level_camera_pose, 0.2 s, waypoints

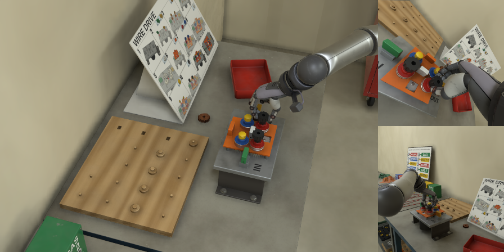R 200 924 984, 1 100 -1, -89 1 46, 21, tips 12 23 104, 20 56 105, 5 56 105, -8 36 47. Base. Camera 1075, 0 70 71, 100 -1 0
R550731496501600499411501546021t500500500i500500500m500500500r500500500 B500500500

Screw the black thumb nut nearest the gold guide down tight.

R550731496500600500451501587006t504516496i499492497m500492497r500499501
